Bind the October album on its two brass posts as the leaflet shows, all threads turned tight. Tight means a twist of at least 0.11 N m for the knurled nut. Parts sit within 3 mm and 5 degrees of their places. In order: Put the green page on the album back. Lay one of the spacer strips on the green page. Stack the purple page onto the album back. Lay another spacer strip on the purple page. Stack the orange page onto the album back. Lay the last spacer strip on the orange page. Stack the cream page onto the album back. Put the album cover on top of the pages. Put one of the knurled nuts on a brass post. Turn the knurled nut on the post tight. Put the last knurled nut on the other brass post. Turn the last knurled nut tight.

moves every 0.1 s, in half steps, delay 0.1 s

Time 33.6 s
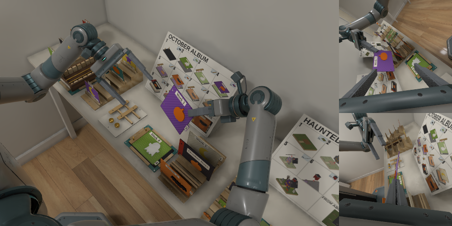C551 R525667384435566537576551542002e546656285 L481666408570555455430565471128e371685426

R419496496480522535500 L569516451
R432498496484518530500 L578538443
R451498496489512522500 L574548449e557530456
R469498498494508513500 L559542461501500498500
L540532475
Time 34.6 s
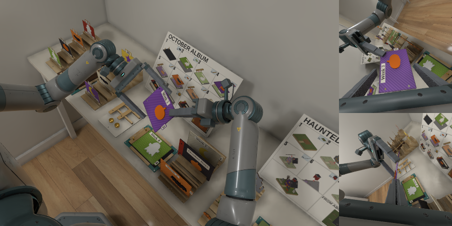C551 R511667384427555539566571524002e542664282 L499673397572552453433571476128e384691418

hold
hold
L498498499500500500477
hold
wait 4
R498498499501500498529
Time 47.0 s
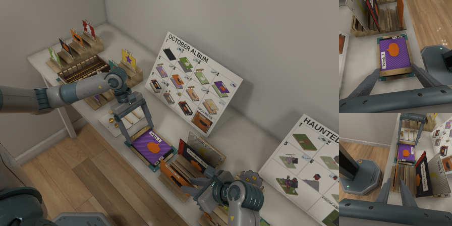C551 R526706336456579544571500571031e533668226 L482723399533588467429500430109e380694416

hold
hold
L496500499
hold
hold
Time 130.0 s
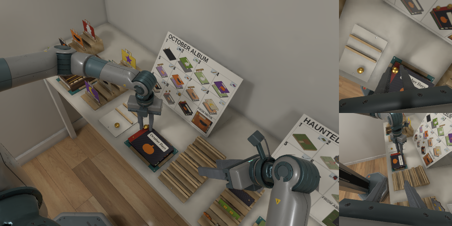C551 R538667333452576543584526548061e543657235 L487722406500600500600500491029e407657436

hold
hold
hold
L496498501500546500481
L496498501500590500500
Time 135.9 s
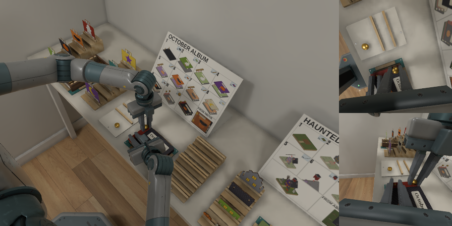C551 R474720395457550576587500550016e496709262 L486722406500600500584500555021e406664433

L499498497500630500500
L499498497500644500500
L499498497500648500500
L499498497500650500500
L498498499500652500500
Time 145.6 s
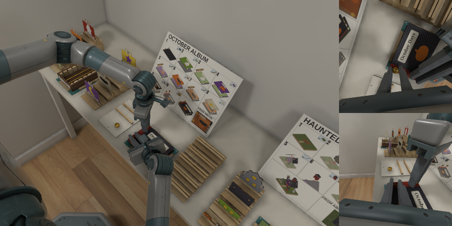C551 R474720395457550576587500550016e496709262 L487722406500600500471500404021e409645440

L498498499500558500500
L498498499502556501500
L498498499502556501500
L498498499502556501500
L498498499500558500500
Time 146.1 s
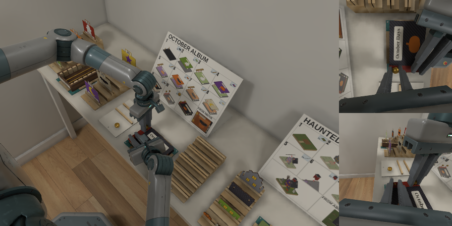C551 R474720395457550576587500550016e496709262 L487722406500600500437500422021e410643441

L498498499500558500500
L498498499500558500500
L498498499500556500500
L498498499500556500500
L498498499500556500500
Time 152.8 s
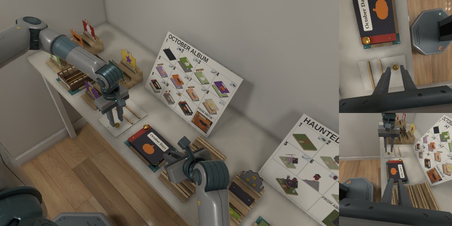C551 R509687354466573560587500549016e531678238 L454721412500600500429500430033e381639451

L498532499
L498530499
L497524501
L498516499
hold
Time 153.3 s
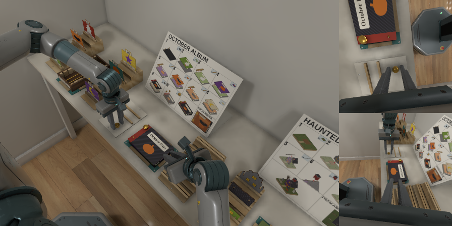C551 R509687354466573560587500549016e531678238 L454727412500600500429500430033e381642450

hold
hold
hold
L498498499500500500482
hold
hold
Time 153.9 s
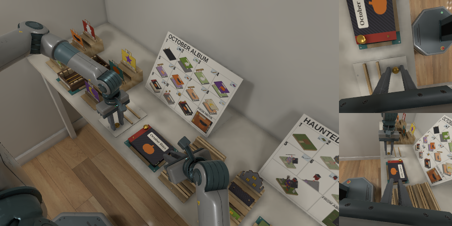C551 R509687354466573560587500549016e531678238 L454728412500600500429500430029e381643450

hold
L498492499501494498500
L498484499501486498500
L501470498501462498500
L506454494500428500500
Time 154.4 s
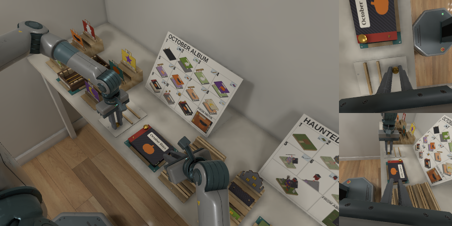C551 R509687354466573560587500549016e531678238 L454727412500600500432500427021e380643450

L516446484500396500500
L525444475500376500500
L532450466500366500500e541510490
L535458463500362500500
L538470460500358500500
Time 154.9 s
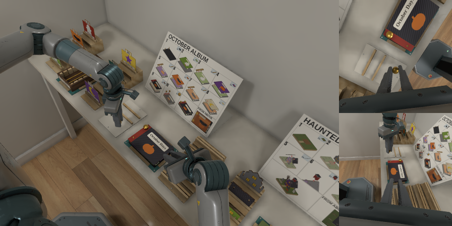C551 R509687354466573560587500549016e531678238 L458718410500600500487500401021e383643449

L538484460500356500500
L538492460500354500500
L538496460500354500500
L540500461501356498500
L543506459501358498500e548546463
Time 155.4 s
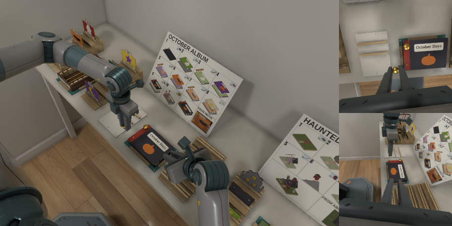C551 R509687354466573560587500549016e531678238 L466715402500600500574500433021e393650445

L538512460500360500500
L535518463500366500500
L523520474500382500500
L514520484501408498500
L506514494501436498500
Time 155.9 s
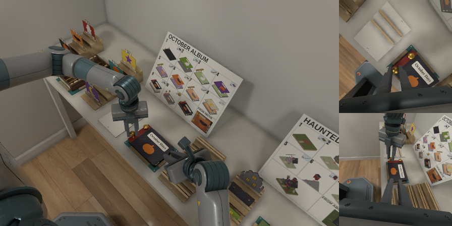C551 R509687354466573560587500549016e531678238 L473717395499600500598501518021e401660438

hold
L498502499
L498500499500494500500
hold
L498498499
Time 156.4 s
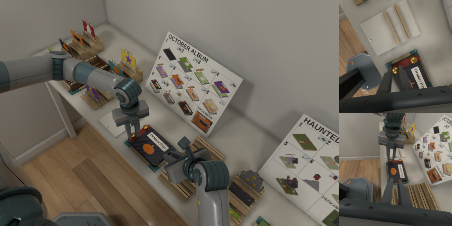C551 R509687354466573560587500549016e531678238 L474719394500600500590500545021e401663435

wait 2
L496500501
L496502501
L495506503
L497508501
L497508501
L498506499
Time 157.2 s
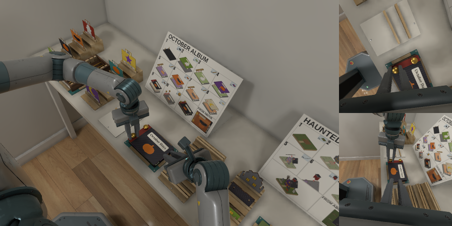C551 R509687354466573560587500549016e531678238 L474720394500600500589500545021e401664435

hold
hold
hold
L500500500500546500500
L500500500500592500500
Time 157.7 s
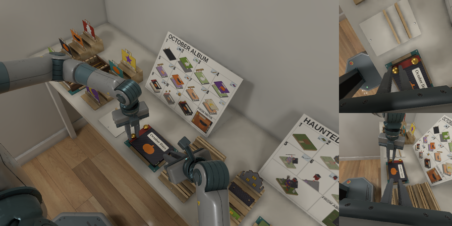C551 R509687354466573560587500549016e531678238 L474721394500600500590500544021e400664435

L500500500500630500500
L500500500500646500500
L500500500501652498500e511448523
L500498500501654498500
L500498500501654498500
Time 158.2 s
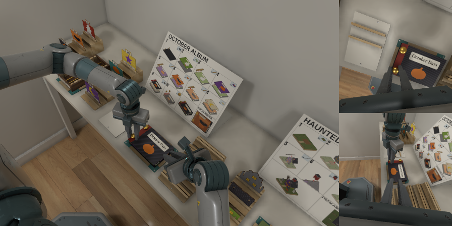C551 R509687354466573560587500549016e531678238 L474721394500600500592500461021e402657438

L500498500500654500500
L500498500500654500500
L501498498500656500500
L501498498500656500500
L501498498500656500500
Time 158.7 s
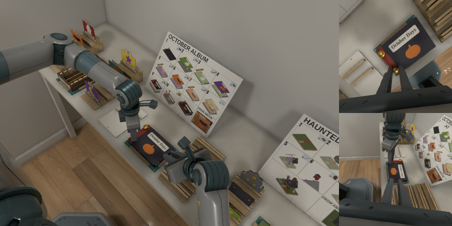C551 R509687354466573560587500549016e531678238 L474721394500600500513500401021e404648441

L499498497500654500500e511456510
L498498499498654499500
L498498499498654499500
L498498499498654499500
L498498499501654498500
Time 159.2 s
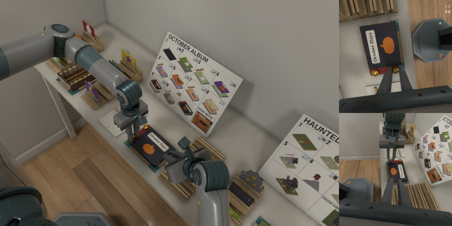C551 R509687354466573560587500549016e531678238 L474721394500600500421500438021e407640443

L498498499501654498500
L496498499501656498500
L496498499500656500500e513458504
L496498501500656500500
R498498499 L496498501500654500500
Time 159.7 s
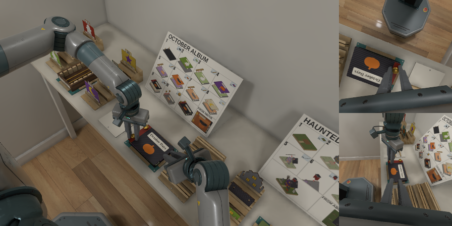C551 R509687354466573560587500549016e531678238 L474721394500600500404500527021e409634444

L496498501500654500500
L497498501501654498500
L497498501501654498500
L497498501501648498500
L497498501500608500500
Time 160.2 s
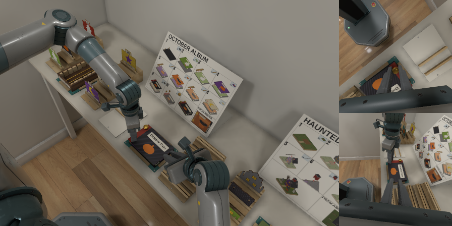C551 R509687354466573560587500549016e531678238 L474721394500600500484500599021e411627444

L497498501500564500500
hold
hold
hold
hold
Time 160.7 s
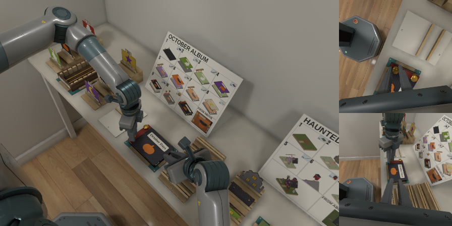C551 R509687354466573560587500549016e531678238 L474721394500600500521500598021e412625444

L498498499500454500510
L498498499500408500508e498512499
L498498499500370500500
L498498499500354500500
L498498499500348500500
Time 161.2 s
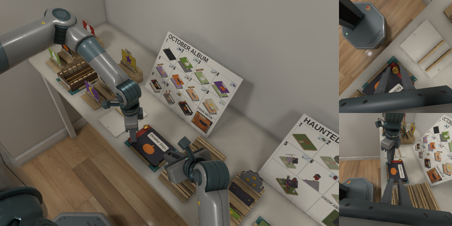C551 R509687354466573560587500549016e531678238 L474721394500600500476500597029e411626444

L496498499500346500500
L498498499500346500500
L498500499500346500500
L498500499500346500500
L498500499500346500500e488532498
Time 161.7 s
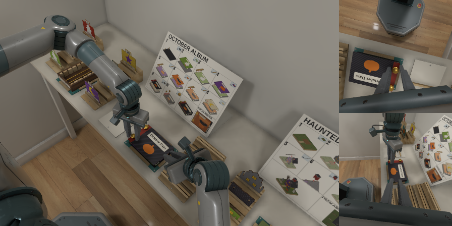C551 R509687354466573560587500549016e531678238 L474721394500600500404500530029e409632444

L498498499500344500500
L497498501500344500500
L498498499501344498500
L496500501500346500500
L498498499500346500500
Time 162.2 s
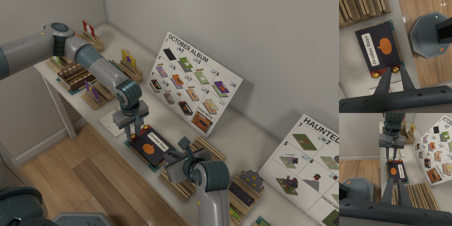C551 R509687354466573560587500549016e531678238 L474721394500600500426500432029e407639444

L498498499500346500500
L498498499500346500500e490538491
L498498499500346500500
L498500499500346500500
L498498499500346500500
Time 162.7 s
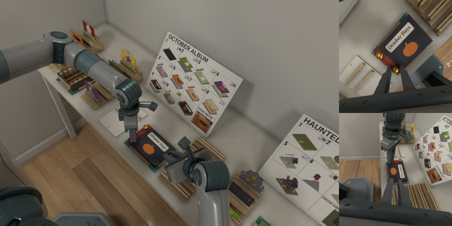C551 R509687354466573560587500549016e531678238 L474721394500600500520500402029e404647442

L498500499500344500500
L498498499502344501500
L498498499502346501500
L498498499502346501500e494542481
L498500499500346500500
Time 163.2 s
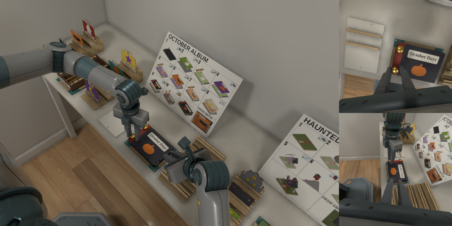C551 R509687354466573560587500549016e531678238 L474721394500600500595500468029e402656439

L498500499500352500500
L498500499500390500500
hold
L497498501
hold
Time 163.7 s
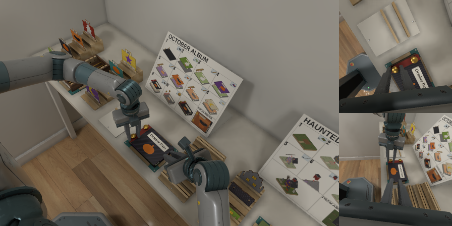C551 R509687354466573560587500549016e531678238 L474721394500600500591500541029e401664435

hold
hold
L498498499500546500486
L498498499500592500500
L498498499501630498500
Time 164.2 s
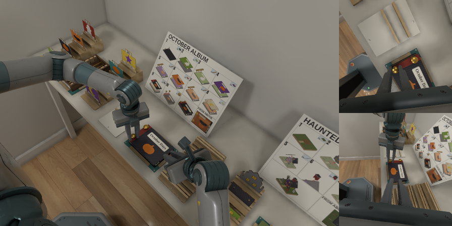C551 R509687354466573560587500549016e531678238 L474721394500600500593500536021e401664435

L498498499501646498500
L498498499501652498500e511448523
L499498502500654500500
L499498502500654500500
L499498502500654500500
